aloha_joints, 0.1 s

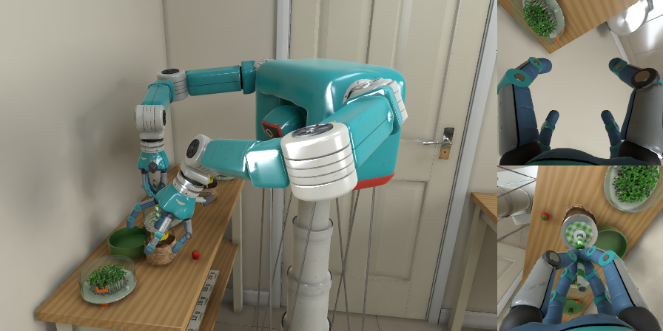R joints 81 35 -79 93 85 -81 127, 460 -90 1062, 3 1 -100, 60 -80 1, 3, tips 0 -8 123, 9 0 124, 0 8 123, -7 0 123. L joints 72 55 -81 117 -133 65 -111, 499 167 1077, 55 -14 -83, -78 28 -56, 93, tips 0 53 123, 52 0 123, 0 -53 123, -53 0 123. Torso joints 609. Base. Camera 564 886 1492, -34 -87 -35, -93 37 0
[1.259, 0.969, -1.405, 2.049, -2.326, 1.134, -1.934, 0.74, 0.000, 0.053, 0.123, 0.052, 0.000, 0.123, 0.000, -0.053, 0.123, -0.053, 0.000, 0.123, 1.406, 0.611, -1.385, 1.614, 1.479, -1.408, 2.213, 0.02, 0.000, -0.008, 0.123, 0.009, 0.000, 0.124, 0.000, 0.008, 0.123, -0.007, 0.000, 0.123, 0.609, 0.000, 0.000, 0.000]

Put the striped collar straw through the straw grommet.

[1.260, 0.969, -1.405, 2.050, -2.325, 1.135, -1.934, 0.73, 0.000, 0.053, 0.123, 0.052, 0.000, 0.123, 0.000, -0.053, 0.123, -0.053, 0.000, 0.123, 1.366, 0.585, -1.419, 1.587, 1.435, -1.362, 2.209, 0.00, -0.001, 0.001, 0.119, -0.006, 0.000, 0.116, -0.004, -0.005, 0.116, 0.003, 0.000, 0.118, 0.609, 0.000, 0.000, 0.000]
